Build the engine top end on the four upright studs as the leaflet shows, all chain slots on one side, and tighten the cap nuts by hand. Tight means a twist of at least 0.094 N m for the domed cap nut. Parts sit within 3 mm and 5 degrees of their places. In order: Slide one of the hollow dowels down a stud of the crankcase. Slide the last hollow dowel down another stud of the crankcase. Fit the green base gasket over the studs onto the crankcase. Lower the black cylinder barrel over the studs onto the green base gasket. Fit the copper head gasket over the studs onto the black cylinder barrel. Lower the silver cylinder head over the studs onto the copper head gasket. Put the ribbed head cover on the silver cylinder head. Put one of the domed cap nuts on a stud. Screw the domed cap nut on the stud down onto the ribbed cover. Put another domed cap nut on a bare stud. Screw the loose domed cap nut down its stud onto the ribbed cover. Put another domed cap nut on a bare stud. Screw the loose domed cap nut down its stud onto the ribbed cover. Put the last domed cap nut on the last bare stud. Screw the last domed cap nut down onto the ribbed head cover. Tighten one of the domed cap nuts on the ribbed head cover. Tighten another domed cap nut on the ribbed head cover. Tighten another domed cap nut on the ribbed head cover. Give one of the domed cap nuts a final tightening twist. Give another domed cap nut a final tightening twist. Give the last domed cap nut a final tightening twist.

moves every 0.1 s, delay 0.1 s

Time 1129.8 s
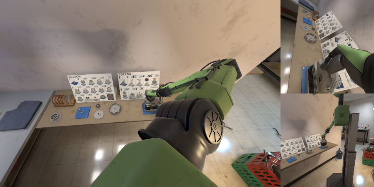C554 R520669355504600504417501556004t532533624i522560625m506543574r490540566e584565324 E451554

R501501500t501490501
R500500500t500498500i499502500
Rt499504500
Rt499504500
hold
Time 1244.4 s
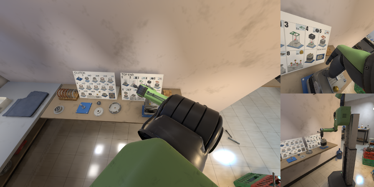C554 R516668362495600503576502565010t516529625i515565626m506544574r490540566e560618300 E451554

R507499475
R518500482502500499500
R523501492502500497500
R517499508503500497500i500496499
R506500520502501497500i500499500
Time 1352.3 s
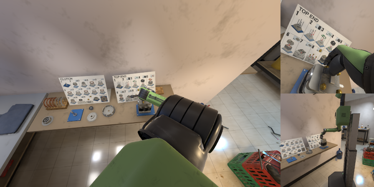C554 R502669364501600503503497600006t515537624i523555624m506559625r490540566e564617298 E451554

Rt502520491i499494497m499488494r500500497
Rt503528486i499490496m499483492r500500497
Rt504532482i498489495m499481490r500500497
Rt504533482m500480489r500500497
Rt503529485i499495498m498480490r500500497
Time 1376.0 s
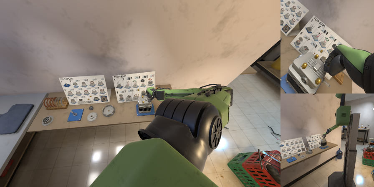C554 R517670365494599510463488592000t515540623i520548619m507561626r490540559e587588309 E451554

R502500504i498516504
Rt503519492i500521507
hold
Rt497511495i503512503
Rt494500500m499489495
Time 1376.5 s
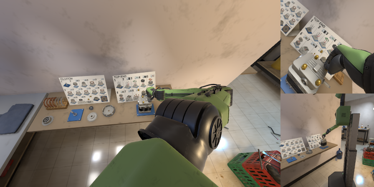C554 R517670365494599510463488592000t521554617i520568625m507557624r490540559e587587308 E451554

Rt498502499m499490495
Rt499502499
hold
R501500498500501500500
R501500499499506502500
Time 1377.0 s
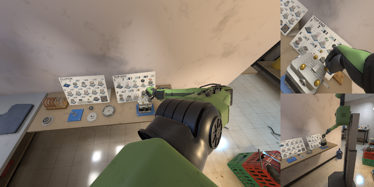C554 R517670365494599511463488592000t519557616i522570624m507556624r490540559e587587309 E451554

R501499499498511504500
R502499499498514505500
R502500499498513505500
R501500498499508503500
hold
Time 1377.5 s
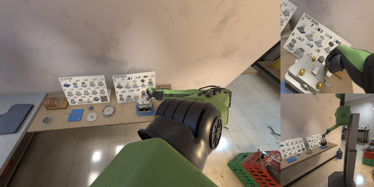C554 R517670366489599509482489598000t519557616i522570624m507556624r490540559e586590307 E451554

R501499498500501500500
hold
hold
hold
R500494497501500498500t496472509i502494501m500510502r500499506
R499488497501500496500m500512502
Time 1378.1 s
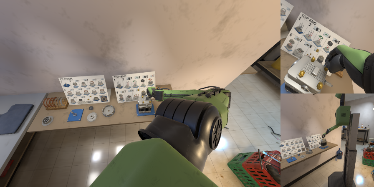C554 R517669365490599509483489598000t519555617i522569625m507557624r490540560e586589307 E451554

R497483495502501496500t496472508m499512502r500500506
R495483491501503496500t497474506m499503500
R490487487501508496500t499489502m500498500
R485492483499513496500t500499500
R481497480496513497500t501504499m500498500
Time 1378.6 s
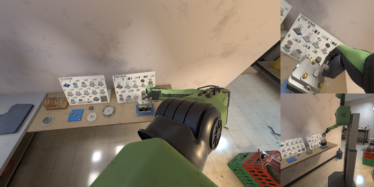C554 R513662361498599511493489599025t514525625i524564625m506565626r490540566e583595305 E451554

R481499480494510498500
R482502481494507499500
R484505484494505500500t500501500
R488507488495503501500
R492508491496502501500
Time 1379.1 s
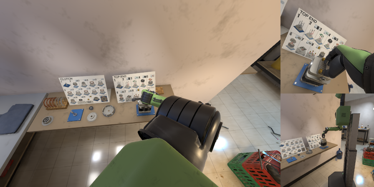C554 R505663351500600501506499600021t515529624i524564625m506564626r490540566e572613295 E451554

R496506495498501501500
hold
hold
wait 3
R501500500
hold
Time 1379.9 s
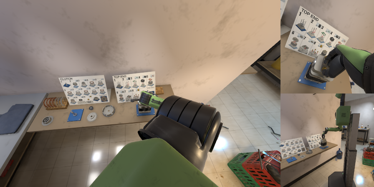C554 R504665350499600499507501600021t515529624i524564625m506564626r490540566e571615294 E451554

hold
hold
R500504500499501500500
R500508500
R500510500499500501500
R500510500499500501500
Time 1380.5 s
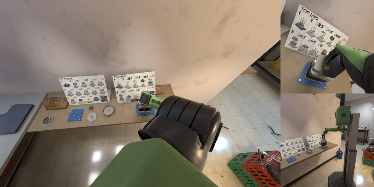C554 R504667350499600498507502600021t515529624i524564625m506564626r490540566e570616293 E451554

hold
R500502500
hold
hold
R499500500
R498501500
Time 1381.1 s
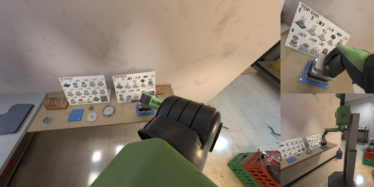C554 R504669350498600497507503600021t515529624i524564625m506564626r490540566e569616292 E451554

hold
R499500499
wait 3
Rt500505500i500495500m500495500
hold
Rt500505500i500494500m500494500
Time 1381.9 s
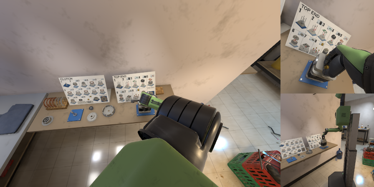C554 R504669350498600497507503600014t515532624i524561626m506561626r490540566e569617292 E451554

Ri500498500m500499500
Rt501511496i499495498m500494497r500500499
Rt503524490i498489495m499487493r500500497
Rt503527487i497487494m499485492
Rm499485492r500500497
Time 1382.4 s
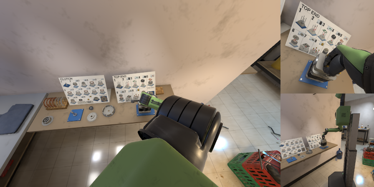C554 R504669350498600497507503600003t516538623i523553623m506559625r490540564e569617292 E451554

Rt504531483i498489495m499481490r500500497
Rt504533481i498488494m499480489
Rt504533482i498487494m498479489r500500497
Rt502527487i498491497m495483492r500501497
Rt501521491i499496499m497486494
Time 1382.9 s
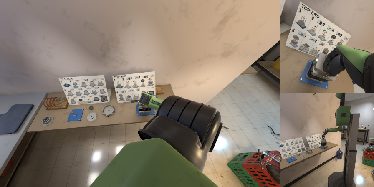C554 R504669350498600497507503600000t517540623i522545620m506560625r490540559e569617292 E451554

Rt500518492i500502501m499487494r500501497
Rt499516493m498487494r500501498
Rt499513495i501503501m499489495
R500500501500501500500t499511496i501504502r500501499
Rt499510496r500502499
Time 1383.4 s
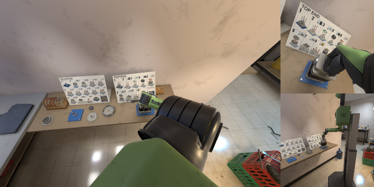C554 R504669350498600497508503600000t516539623i522546620m507560626r490542556e569617292 E451554

Rt499511496
R500501500500500500500i502515504
Ri501512502
Ri500511501
Ri500513502
Ri500516503
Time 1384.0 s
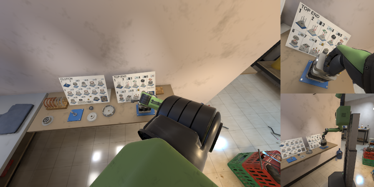C554 R504669350498600497508503600005t516538623i522556622m507559625r490544555e569617292 E451554

Ri503518504
Ri503509503
hold
R500500500i501496500
Ri501494499
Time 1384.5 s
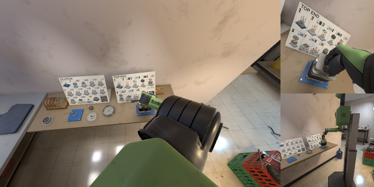C554 R504669350498600497508503600013t517538623i525571626m507559625r490544555e569617292 E451554

Ri501492498
Ri501497499
Ri500502500
R500500500500503501500i499504501
R500500500499509503500
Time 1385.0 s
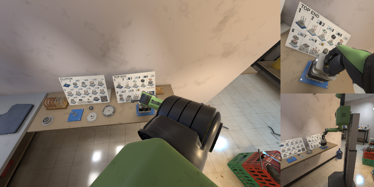C554 R504669350497600497509503600011t517538623i526568625m507559625r490544555e569617292 E451554

R501500500499513505500
R501500500499515506500
R501500500500511505500
R501500499500506502500i500501500
hold
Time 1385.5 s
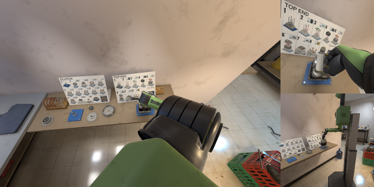C554 R504669350489599497528506596012t515537624i525569625m507559625r490544555e568617292 E451554

R500501499500500500500
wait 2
Rt500510497m499492497
Rt500503499m500497499
Rt500499500i500501500m500501500
Rt500498500i500502500m500502500
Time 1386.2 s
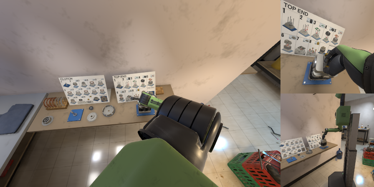C554 R504669350489599497528506596014t515536624i525570625m507560625r490544555e568617292 E451554

Rt500497500i500504500m500503500
Ri500501500
R500500500i500498500m500502500
Ri500495500m500502501
Ri500494500m500502501
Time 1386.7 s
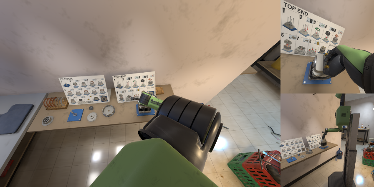C554 R504669350489599497528506596018t515533624i525570625m507562625r490544555e568617292 E451554

Rm500502501
hold
Rm500503501
hold
R500501500499501500500t500501500i500498500m500501501
R499501501497505497500
R499501502494508494500i500499500
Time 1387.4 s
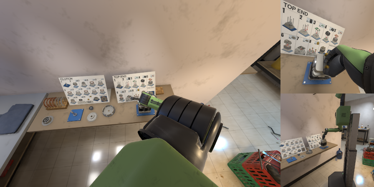C554 R504669351490599496531507595015t515534624i525564625m507563625r490544555e566618292 E451554

R499502501495506495500
Rm499500500
hold
hold
R502502498500498499500t500498500i500502500m500502500
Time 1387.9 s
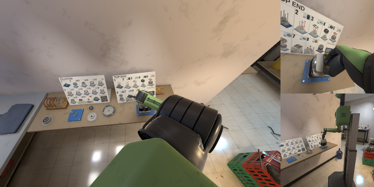C554 R503669351494600492536509593015t515534624i525564625m507562625r490544555e562621293 E451554

R502502498500495498500
Rm500503500
hold
Rm500503501
hold
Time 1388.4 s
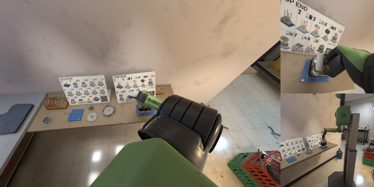C554 R504669350496600492531509595018t515532624i525566625m507563625r490544555e563620293 E451554

Rm500504501
hold
Rm500504501
hold
R501502500500499500500m500504502
R500502500500494499500
R500502500501490499500
R500501500501492499500
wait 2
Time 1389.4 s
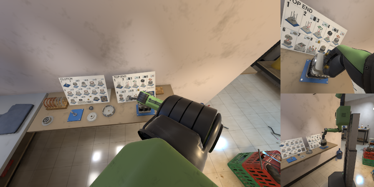C554 R504669350499600493522507597018t515532624i525566625m507565626r490544555e564619293 E451554

Rt500502500i499497500m499497500r500497511
Rt500503500i499496500m499495500
Rm499494500
Rt500503501i499496501m500494500
R499501499i500496501
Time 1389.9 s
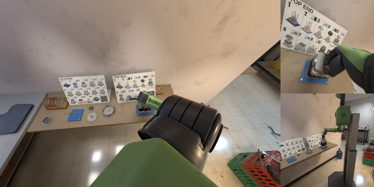C554 R504669350499600493521507597012t515535624i524562625m506560626r490541566e565619292 E451554

Rt500498500i500495500m500500499
Rt501509497i499495498m500494497r500500499
Rt503525489i498489495m499486493r500500497
Rt505536481i497485492m498480490
Rt504534482i498487494r500500497
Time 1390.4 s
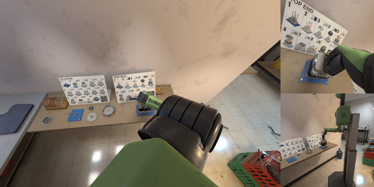C554 R504669350499600493521507597004t516538624i523554624m507559625r490541564e565619292 E451554

Ri498489495m497480490r500500497
Ri497491496m494481491
Rt502530485i498493497m496483491r500500497
Rt503526488i499496498m499484492
Rt502524489i499496498m496485493r500501497
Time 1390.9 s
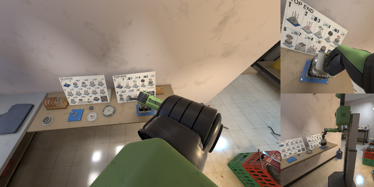C554 R504669350499600493521507597003t516538623i523552623m509559625r490541560e565619293 E451554

Rt502521491i499498499m497486494r500501497
Rt502519492i499499499m498487494
Rm499486493r500501498
Rt502520491i499497499m499485493
Rt502522491i501509501r500501499
Ri500510500
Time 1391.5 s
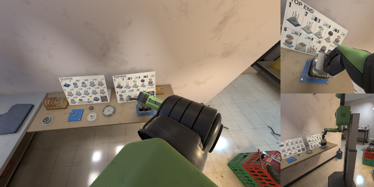C554 R504669350498600493521507597004t515538623i523554623m505559625r490543556e565619292 E451554

Ri499510500
Ri500510499
Ri502511500
Ri502508500
hold
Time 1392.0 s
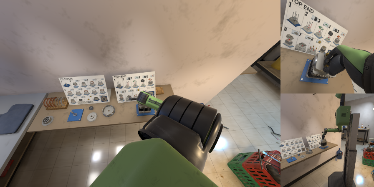C554 R504669350498600493521507598012t515539624i524571623m505559625r490543556e565619292 E451554

hold
hold
hold
R501501500500505502500
R501501500500510504500
R502501500500512505500
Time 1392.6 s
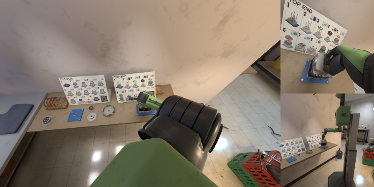C554 R504669350495600494527507596013t515538624i524573623m505560626r490543556e565619292 E451554

R502501500500511505500i500499500
R502502499500507503500
R502502499t505523490
hold
hold
R502502499499506501500
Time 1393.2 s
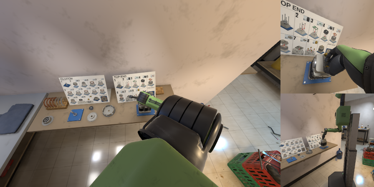C554 R504669351490599495535508593014t514538624i524572623m506560626r490543556e565619293 E451554

R502502499499511503500
R503503499499513503500
R503504499499512503500
R503504497
hold
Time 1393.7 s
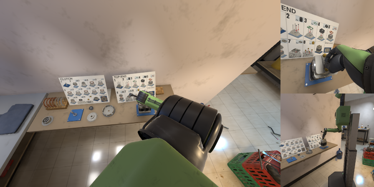C554 R504669351485599497549510587000t519559615i524572623m505555624r490543556e563620292 E451554

hold
hold
hold
R501498494498499498500t497468511i499493503m501511501r500497510
R502492494498497496500m501513501
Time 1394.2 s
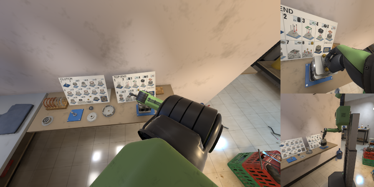C554 R504669351485599497549509587000t518560614i524572623m505556624r490543556e563620293 E451554

R503486496499496494500t497474507m501514501
R507484497500495493500t496475506i500497500m501504501r500500503
R513485500502496494500t498490501m500498500
R520490501503497494500t500498500
R523494501504498495500t500502500
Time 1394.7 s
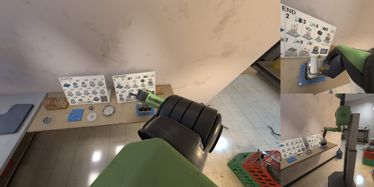C554 R509662351497600498543503590025t515526625i524565626m507567626r490540566e568615297 E451554

R523495501504499496500m500499500
R519497500503499497500
R513498500503499498500t500501500
R507499500
hold
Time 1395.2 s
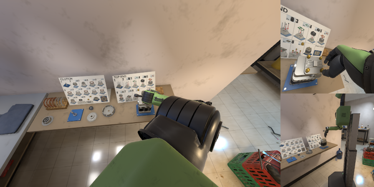C554 R519660351502600504541496591022t515528625i524565626m506565625r490540566e577607299 E451554

hold
hold
R500508501499501500500
R500514502498502501500
R500515502498502502500
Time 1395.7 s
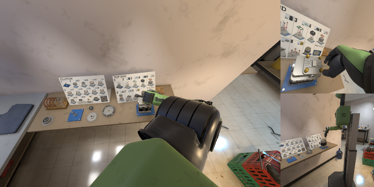C554 R519663352502600502542497591022t515529625i524565626m506565625r490540566e576608298 E451554

R500512502499502501500
R500510501499501501500
R500508500499501501500
R500507500
R500507500499500500500
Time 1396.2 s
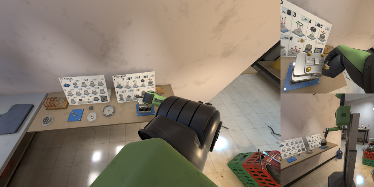C554 R519668352500600500545500590022t515529625i524565626m506565625r490540566e574611296 E451554

hold
hold
R500500500
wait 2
R498500500500500501500
R497500500
R498500500500500501500
